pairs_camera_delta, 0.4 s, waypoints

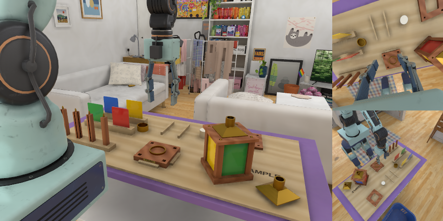R -13 -43 761, 0 94 34, 91 14 -39, 70. Base. Camera 406, 0 -94 -34

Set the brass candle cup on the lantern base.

position x=-76 y=+46 z=+136 rotation rx=+0.4 ry=+0.0 rz=+0.0
